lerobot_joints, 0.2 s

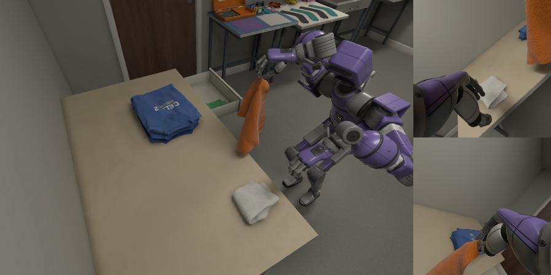R joints 170 0 -87 49 54 -111 69, 630 -70 1207, 31 -28 -91, 68 -61 42, 0, tips 14 41 123, 21 55 125, 4 58 125, -12 51 122. L joints 131 56 -67 104 70 -78 37, 617 216 948, 14 -2 -99, -98 17 -14, 43, tips 15 -18 124, 21 -76 126, 4 -76 126, -13 -76 122. Torso joints 219. Base. Camera 1201 511 1697, -34 -59 -73, -88 48 2
{"right_j1.pos": 169.8, "right_j2.pos": -0.3, "right_j3.pos": -86.8, "right_j4.pos": 48.8, "right_j5.pos": 53.8, "right_j6.pos": -110.9, "right_j7.pos": 69.2, "right_grip.pos": 0, "right_thumb_x.pos": 13.5, "right_thumb_y.pos": 41.2, "right_thumb_z.pos": 122.6, "right_index_x.pos": 21.4, "right_index_y.pos": 55.1, "right_index_z.pos": 125.2, "right_middle_x.pos": 3.8, "right_middle_y.pos": 57.5, "right_middle_z.pos": 125.4, "right_ring_x.pos": -12.3, "right_ring_y.pos": 50.8, "right_ring_z.pos": 121.8, "left_j1.pos": 130.8, "left_j2.pos": 55.8, "left_j3.pos": -66.7, "left_j4.pos": 104.1, "left_j5.pos": 69.7, "left_j6.pos": -78.2, "left_j7.pos": 37.3, "left_grip.pos": 45, "left_thumb_x.pos": 14.6, "left_thumb_y.pos": -17.9, "left_thumb_z.pos": 124.5, "left_index_x.pos": 21.2, "left_index_y.pos": -76.3, "left_index_z.pos": 125.6, "left_middle_x.pos": 3.6, "left_middle_y.pos": -75.8, "left_middle_z.pos": 125.6, "left_ring_x.pos": -13.0, "left_ring_y.pos": -76.0, "left_ring_z.pos": 121.7, "t1.pos": 219.2, "forward.pos": 0.0, "left.pos": 0.0, "turn_left.pos": 0.0}

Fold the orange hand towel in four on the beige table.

{"right_j1.pos": 169.6, "right_j2.pos": -1.2, "right_j3.pos": -87.0, "right_j4.pos": 47.3, "right_j5.pos": 53.7, "right_j6.pos": -110.3, "right_j7.pos": 68.7, "right_grip.pos": 0, "right_thumb_x.pos": 17.7, "right_thumb_y.pos": 57.7, "right_thumb_z.pos": 115.8, "right_index_x.pos": 19.8, "right_index_y.pos": 43.1, "right_index_z.pos": 120.3, "right_middle_x.pos": 4.3, "right_middle_y.pos": 51.1, "right_middle_z.pos": 122.7, "right_ring_x.pos": -12.3, "right_ring_y.pos": 50.7, "right_ring_z.pos": 121.8, "left_j1.pos": 130.6, "left_j2.pos": 55.7, "left_j3.pos": -66.8, "left_j4.pos": 103.4, "left_j5.pos": 69.8, "left_j6.pos": -77.8, "left_j7.pos": 36.9, "left_grip.pos": 45, "left_thumb_x.pos": 14.8, "left_thumb_y.pos": -17.8, "left_thumb_z.pos": 124.5, "left_index_x.pos": 21.2, "left_index_y.pos": -76.5, "left_index_z.pos": 125.6, "left_middle_x.pos": 3.6, "left_middle_y.pos": -75.8, "left_middle_z.pos": 125.6, "left_ring_x.pos": -12.9, "left_ring_y.pos": -75.2, "left_ring_z.pos": 121.7, "t1.pos": 219.2, "forward.pos": 14.9, "left.pos": 8.6, "turn_left.pos": 0.0}
